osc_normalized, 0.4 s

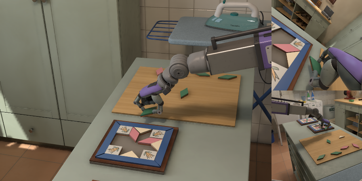R 745 102 39, 0 -1 -100, 100 -3 0, 10, tips 18 26 104, 17 69 105, 7 33 73, -8 29 66, -17 31 58. Base. Camera 285 1260 814, 35 -80 -48, -92 -38 -4

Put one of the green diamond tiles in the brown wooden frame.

[-0.111, 0.497, -0.047, -0.001, -0.001, 0.156, 1.00, 0.000, 0.000, 0.000, 0.000, 0.000, 0.000, 0.000, 0.000, 0.000, 0.000, 0.000, 0.000, 0.000, 0.000, 0.000, 0.000, 0.000, 0.000]
